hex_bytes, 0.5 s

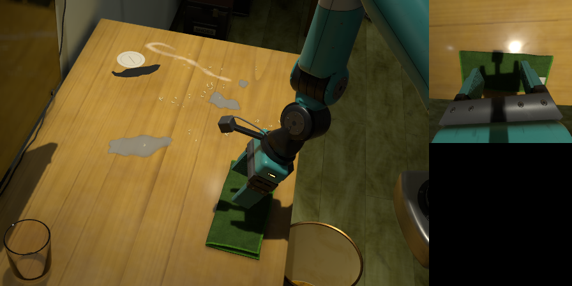R 139 865 828, -45 89 1, 2 0 100, 71. Camera 932, 7 68 73, 100 -10 0

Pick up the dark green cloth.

7E28378828008008003EA
